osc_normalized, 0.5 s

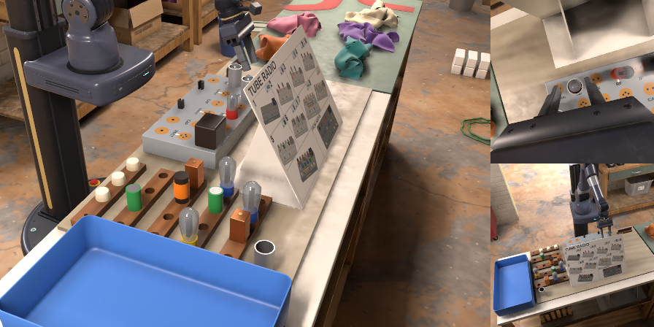R 524 95 173, 40 5 -91, 11 -99 0, 48. Base. Camera 1097 -1100 750, -36 74 -57, 89 46 4

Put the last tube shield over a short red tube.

[0.000, -0.001, 0.000, -0.005, -0.001, 0.000, 0.13, 0.052, -0.495, -0.005]
